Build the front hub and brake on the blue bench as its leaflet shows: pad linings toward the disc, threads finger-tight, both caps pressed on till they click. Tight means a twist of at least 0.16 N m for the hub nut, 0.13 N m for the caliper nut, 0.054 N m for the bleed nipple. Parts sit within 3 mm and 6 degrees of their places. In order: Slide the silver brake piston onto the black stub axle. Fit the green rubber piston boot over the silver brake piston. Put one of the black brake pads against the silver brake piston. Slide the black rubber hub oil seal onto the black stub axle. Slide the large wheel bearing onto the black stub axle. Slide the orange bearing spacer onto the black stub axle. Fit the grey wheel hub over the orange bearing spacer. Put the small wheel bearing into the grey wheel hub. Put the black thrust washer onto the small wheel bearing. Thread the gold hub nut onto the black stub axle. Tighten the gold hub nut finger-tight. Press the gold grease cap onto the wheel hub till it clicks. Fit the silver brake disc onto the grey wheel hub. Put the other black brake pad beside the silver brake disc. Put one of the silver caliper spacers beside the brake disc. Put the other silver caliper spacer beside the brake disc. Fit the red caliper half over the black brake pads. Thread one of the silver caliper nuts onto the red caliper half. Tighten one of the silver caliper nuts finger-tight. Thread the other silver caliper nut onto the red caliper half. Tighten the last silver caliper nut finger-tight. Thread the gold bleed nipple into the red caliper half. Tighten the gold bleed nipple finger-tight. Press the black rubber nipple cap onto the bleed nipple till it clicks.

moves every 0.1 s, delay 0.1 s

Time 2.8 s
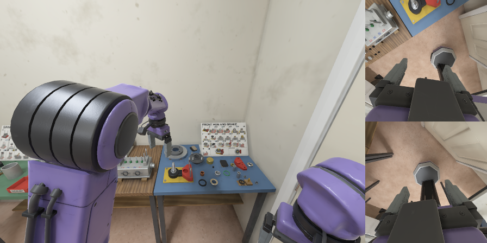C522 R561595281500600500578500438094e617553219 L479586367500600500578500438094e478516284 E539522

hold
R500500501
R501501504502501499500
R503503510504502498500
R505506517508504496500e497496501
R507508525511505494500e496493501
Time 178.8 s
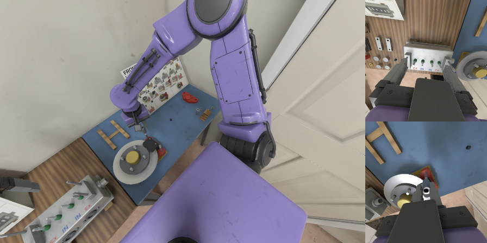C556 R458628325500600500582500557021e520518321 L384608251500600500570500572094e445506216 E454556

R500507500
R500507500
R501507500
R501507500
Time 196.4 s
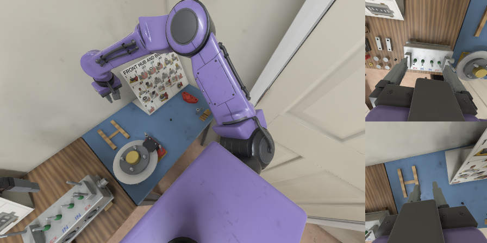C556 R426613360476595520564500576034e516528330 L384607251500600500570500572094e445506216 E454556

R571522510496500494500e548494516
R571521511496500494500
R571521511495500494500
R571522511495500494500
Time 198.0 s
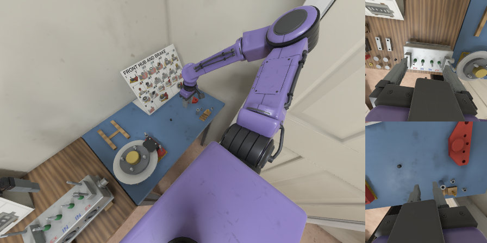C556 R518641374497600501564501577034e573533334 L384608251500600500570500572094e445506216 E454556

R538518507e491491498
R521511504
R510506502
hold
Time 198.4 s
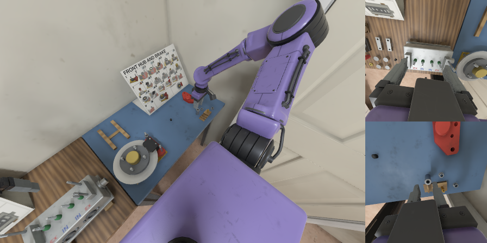C556 R530646376499600500564501577034e571531334 L384608251500600500570500572094e445506216 E454556

hold
hold
R500508500500500499500e490500504
R501517500e482502509
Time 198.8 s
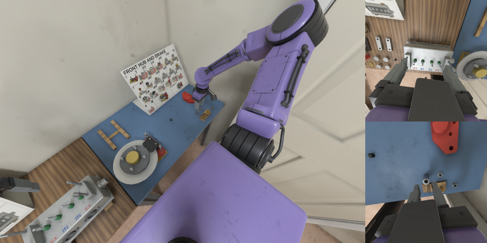C556 R530647376499600500564500577034e571531334 L384608251500600500570500572094e445506216 E454556

R501526500500501499500e482507513
R500528500
R500525500
R500519499
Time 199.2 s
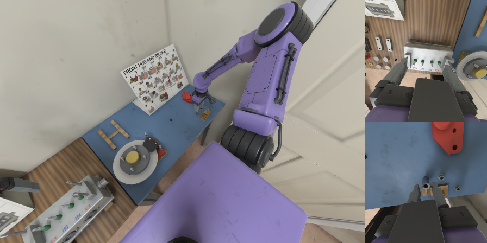C556 R531655376500600500565500576034e565534338 L384608251500600500570500572094e445506216 E454556

hold
R500504500
hold
hold
hold
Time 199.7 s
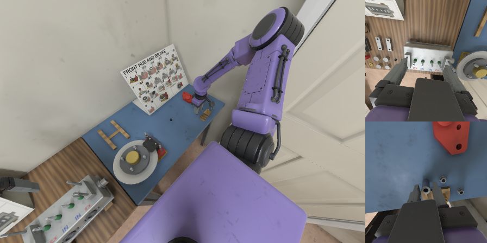C556 R531658376500600500565500576034e565536340 L384608251500600500570500572094e445506216 E454556

R500500500500500500467
hold
hold
hold
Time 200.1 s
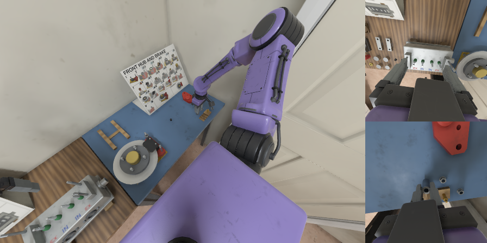C556 R531658376500600500565500576021e564536340 L384608251500600500570500572094e445506216 E454556

R499495499
R498486497500499500500
R492476489500498500500
R482471476500496500500
R472471462500495500500e489471481
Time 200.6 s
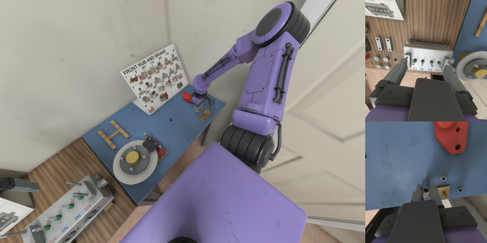C556 R528652373500600500563500577021e564531336 L384607251500600500570500572094e445506216 E454556

R465474454500495500500e484472481
R463477450500495500500
R462479449499494500500
R462480449499494500500
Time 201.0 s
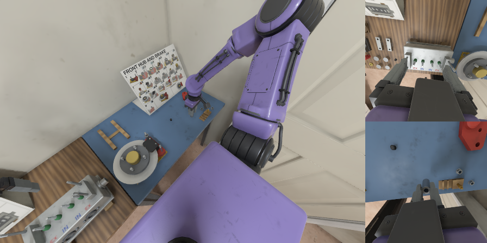C556 R517644358500600501559499581021e558521330 L384607251500600500570500572094e445506216 E454556

R461481448499494500500e477480482
R461481448499494500500e478482481
R461481448499494500500e479484481
R462481448499494501500e479485481
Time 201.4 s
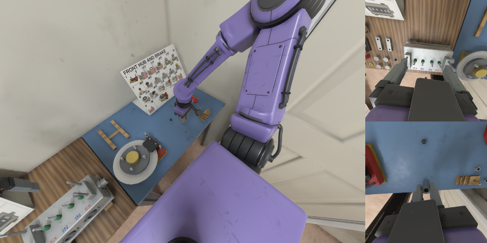C556 R504637341501600500553499585021e549514323 L384607251500600500570500572094e445506216 E454556

R462481449500494501500e480486481
R461481449500494501500
R461480449499495501500
R461481449499495500500
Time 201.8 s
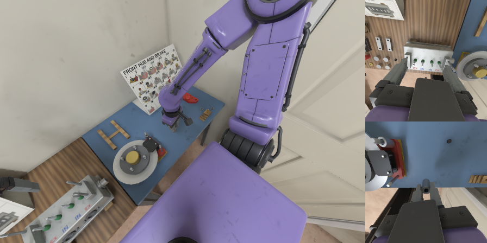C556 R492631325501600501547499588021e542510316 L384607251500600500570500572094e445506216 E454556

R462483450499495500500
R467488456499495500500
R474495466
R483499478
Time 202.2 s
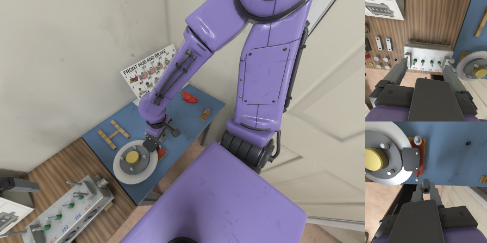C556 R481627310501600501543498590021e534507311 L384608251500600500570500572094e445506216 E454556

R491501489
hold
hold
hold
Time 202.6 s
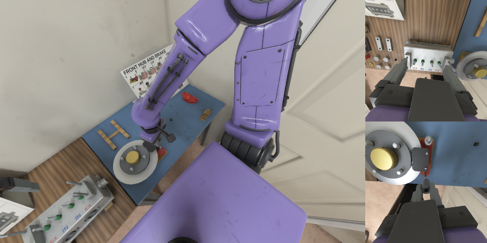C556 R479627307501600500542500591021e532508310 L384607251500600500570500572094e445506216 E454556

hold
hold
R500501500
R500503500500500501500e499502503
R500505499e497502504
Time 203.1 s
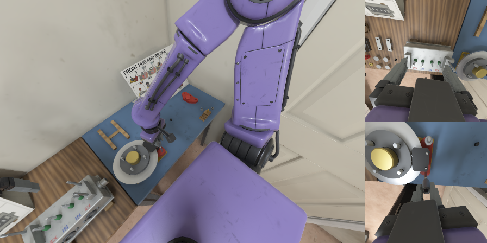C556 R478628308500600500542500591021e531508310 L384607251500600500570500572094e445506216 E454556

R500507499e495503503
R500507500
R500507500
R500506500
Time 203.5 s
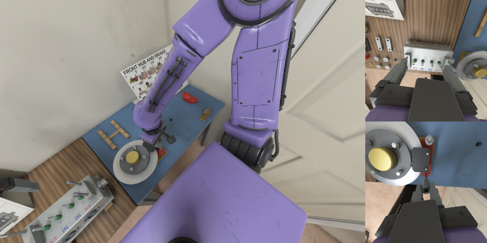C556 R478630307500600500542500591021e530509311 L384607251500600500570500572094e445506216 E454556

R500507500
R500507500
R500507500
R500507500
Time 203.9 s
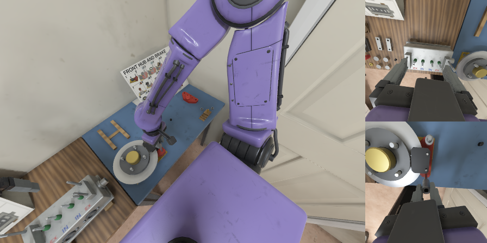C556 R478632307500600500542500591021e527509311 L384607251500600500570500572094e445506216 E454556

R500507500
R500507500
R500507500
R500507500
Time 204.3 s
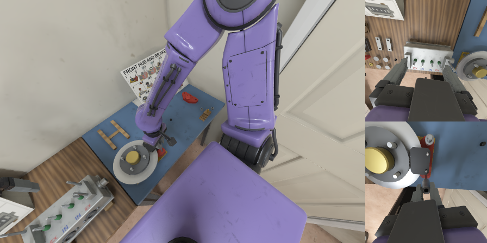C556 R478635307500600500542500591021e525510311 L384607251500600500570500572094e445506216 E454556

R500507500
R500507500
R500507500
R501507500
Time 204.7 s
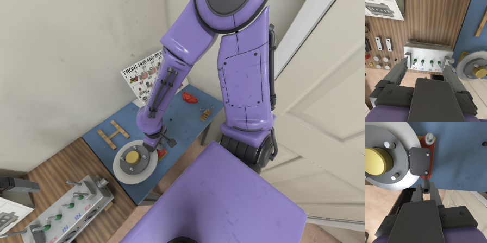C556 R478637307500600500542500591021e522511311 L384607251500600500570500572094e445506216 E454556

R500506500
R500506499
R500507499
R500507500
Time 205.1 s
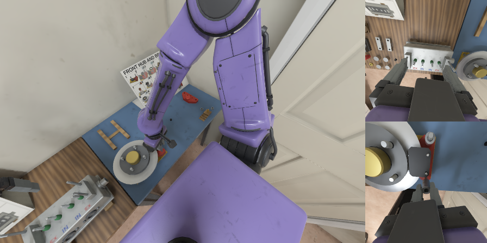C556 R478640307500600500542500591021e520512311 L384607251500600500570500572094e445506216 E454556

R500507500
R500507500
R500507500
R500507500
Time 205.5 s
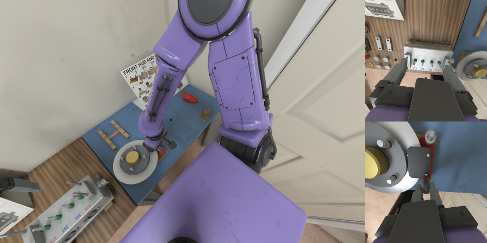C556 R478642307500600500542500591021e517513310 L384607251500600500570500572094e445506216 E454556

R500507500
R500507500
R500507500
R501507500
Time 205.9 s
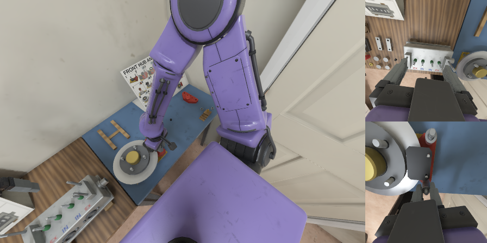C556 R478645307500600500542500591021e514514310 L384607251500600500570500572094e445506216 E454556

R501507500
R500507500
R500506500
R500506500
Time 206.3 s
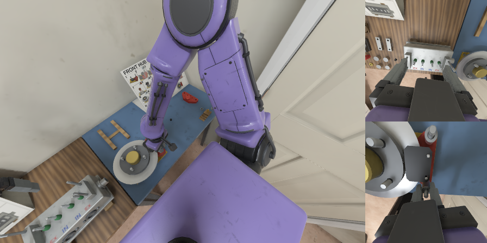C556 R478647307500600500542500591021e512515310 L384607251500600500570500572094e445506216 E454556

R500505499
hold
hold
R500500500
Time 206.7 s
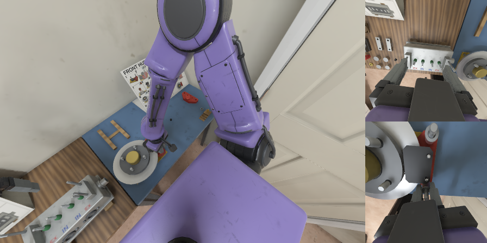C556 R478649307500600500542500591021e510516310 L384607251500600500570500572094e445506216 E454556

hold
hold
R500501500500500500514
R500501500500500500508
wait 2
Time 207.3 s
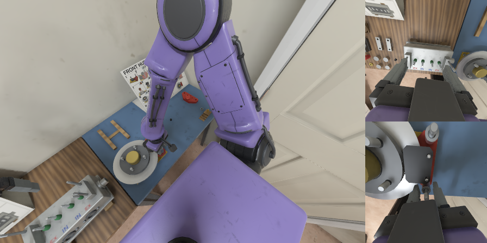C556 R478649307500600500542500591029e510516310 L384607251500600500570500572094e445506216 E454556

R501494501
R501483501
R500466501500501500500
R500451502500502500500e552480505
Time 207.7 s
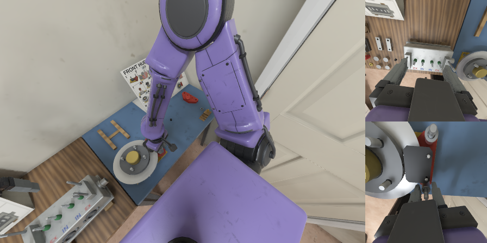C556 R479646307500600500542500591029e515513310 L384608251500600500570500572094e445506216 E454556

R499441508500503500500
R498437517500503500500
R496441529500504499500
R493449542500504499500
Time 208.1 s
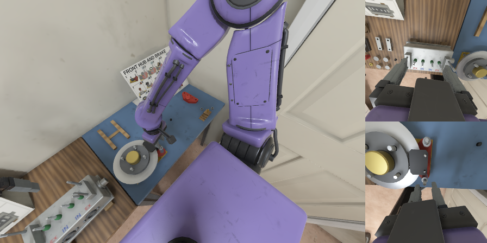C556 R478627311499600500545500589029e535508312 L384607251500600500570500572094e445506216 E454556

R491461553500504499500
R490474562500504499500e514511522
R493488568500504499500
R497501571500504499500
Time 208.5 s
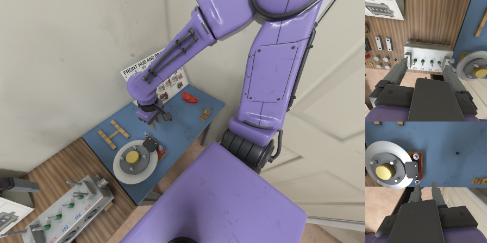C556 R475614328500600500549500587029e542510318 L384607251500600500570500572094e445506216 E454556

R505511571500504500540
R512518568501504500540
R521523565501504500540
R528526561501504500517e510522526
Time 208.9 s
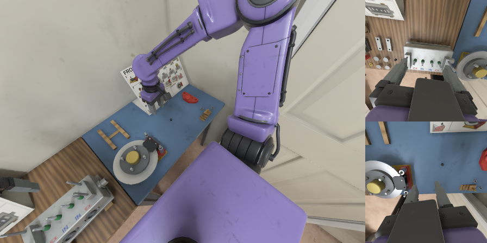C556 R477617350500600499553501585069e543517327 L384607251500600500570500572094e445506216 E454556

R534527558501504500500e515523525
R539527555501505500500e519523523
R542528553501505500500
R544528551501504500500
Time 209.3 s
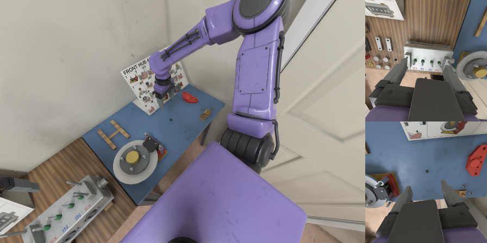C556 R487626369500600499557501582076e548524335 L384607251500600500570500572094e445506216 E454556

R545528551501504500500
R544527551501504499500
R543527552501504499500e515530519
R540527554501504499500
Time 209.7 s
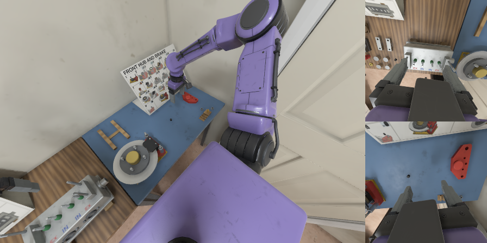C556 R501635385500600500560501580076e553533341 L384607251500600500570500572094e445506216 E454556

R537528555501504500500
R533529555501504500500
R526527548
R519524537
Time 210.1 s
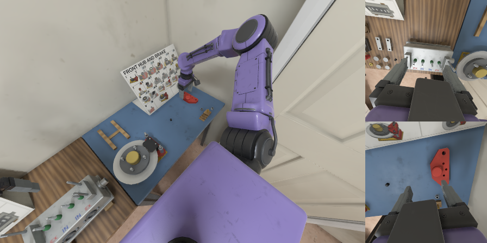C556 R513644403500600499564501577076e554545347 L384608251500600500570500572094e445506216 E454556

R511517523
R505510512
hold
hold
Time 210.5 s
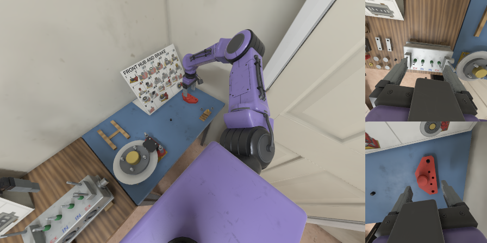C556 R517650411500600500564500577076e553550349 L384608251500600500570500572094e445506216 E454556

hold
R499510500
R499521500
R499532500
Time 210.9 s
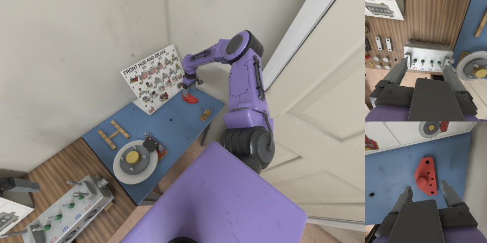C556 R517652411500600500564500577076e552552350 L384608251500600500570500572094e445506216 E454556

R500536500
R500531500500500500500
R500523500
R500513500
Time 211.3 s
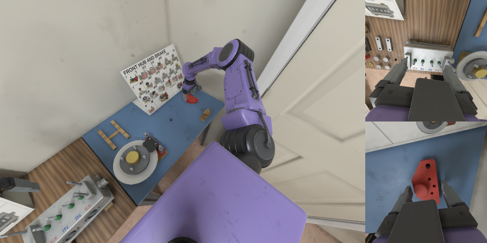C556 R517663411500600500564500577076e549558351 L384608251500600500570500572094e445506216 E454556

hold
hold
hold
R500500499500500500460
R500500500500500500460
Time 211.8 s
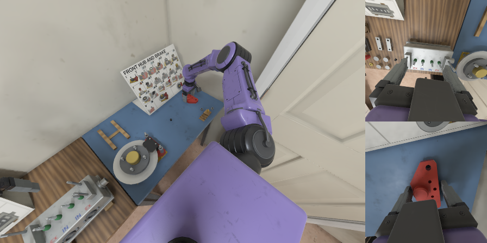C556 R517664411500600500564500577076e548559352 L384608251500600500570500572094e445506216 E454556

R500500500500500500460
R500499500500500500490
R500498500500500500490
R499490498500500500490
R496480493e508485496
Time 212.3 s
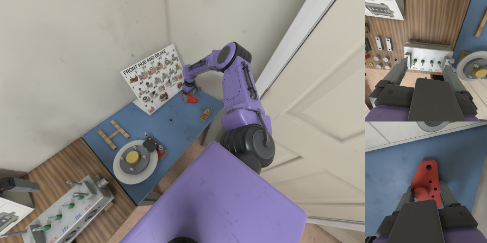C556 R517664411500600500564500577064e549558352 L384608251500600500570500572094e445506216 E454556

R488471478e510472492
R480468462e509463488
R474469449e504458485
R471472443e497459484
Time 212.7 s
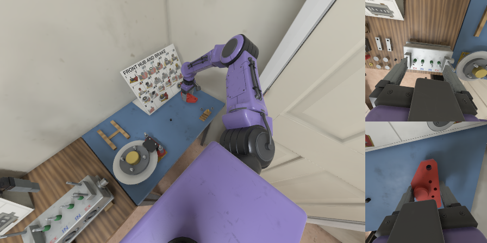C556 R513656403500600500564500577064e551548348 L384607251500600500570500572094e445506216 E454556

R469476441e493461483
R469478440e488464482
R469479439e486466481
R469479439
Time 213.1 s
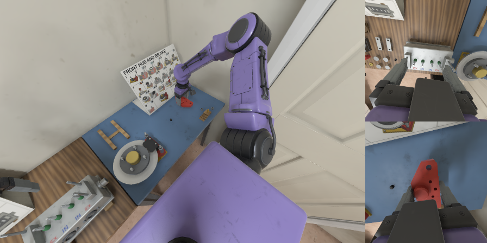C556 R503648385500600501564500577064e548535342 L384608251500600500570500572094e445506216 E454556

R469479439
R469479439
R469479439
R469479440e479475475
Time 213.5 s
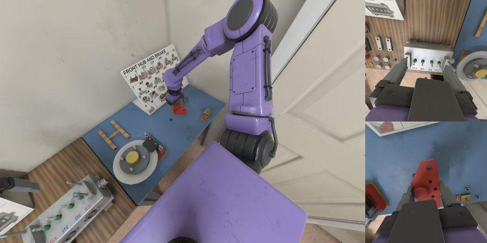C556 R493642365500600501564500577064e541524335 L384607251500600500570500572094e445506216 E454556

R469479440e480478475
R469480439e480480475
R469480439
R468480439
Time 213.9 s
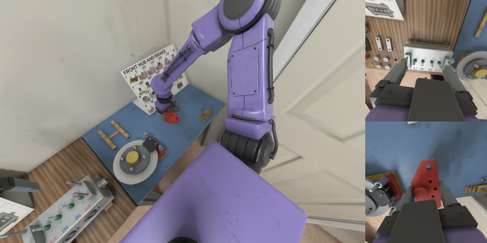C556 R482635346500600501564500577064e535517326 L384607251500600500570500572094e445506216 E454556

R468480439
R468482439
R470488441499500500500
R473497446e473497478
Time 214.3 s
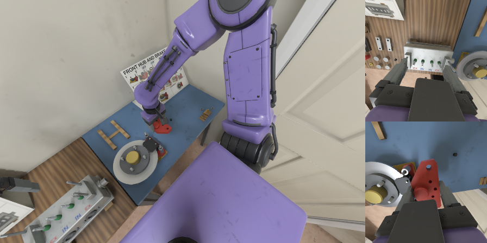C556 R472629326500600501564499577064e527512316 L384608251500600500570500572094e445506216 E454556

R480508460e474502487
R487515476e477506494
R494514489e484506499
Re492504500
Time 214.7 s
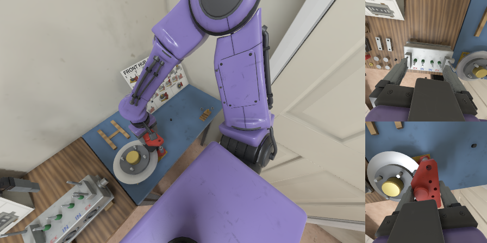C556 R466632314500600500564500576064e519513312 L384608251500600500570500572094e445506216 E454556

hold
hold
hold
hold
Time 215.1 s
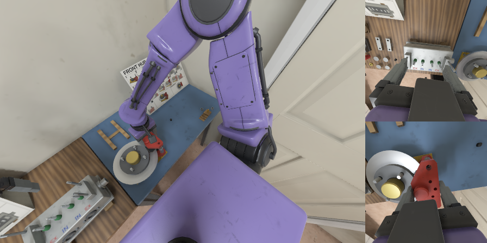C556 R466634313500600500564500576064e518513312 L384608251500600500570500572094e445506216 E454556

hold
R500500500
R500502499
R500504499
R500506499
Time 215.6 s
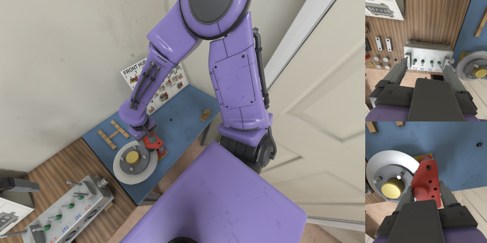C556 R465634313500600500564500576064e518513312 L384608251500600500570500572094e445506216 E454556

R500506500
R500506500
R500506500
R501506500
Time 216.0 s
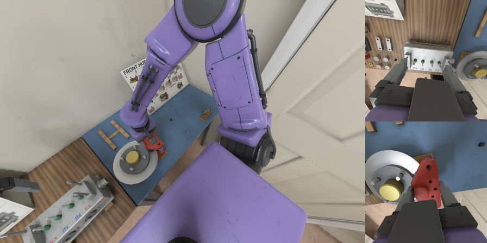C556 R465636313500600500564500577064e516514312 L384608251500600500570500572094e445506216 E454556

R501506500
R501506500
R500506499
R500506499
